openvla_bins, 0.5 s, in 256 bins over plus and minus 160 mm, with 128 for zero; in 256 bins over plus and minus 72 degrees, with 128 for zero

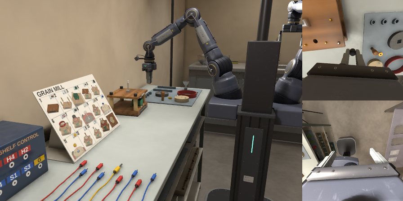R 878 -355 1573, 0 96 26, 94 9 -34, 110. L -12 -126 1621, 0 96 27, 44 -24 87, 19. Base. Camera 474, 0 -96 -27

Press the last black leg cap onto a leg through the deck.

128 128 128 128 128 128 255 103 140 102 128 127 128 21 128 128 128
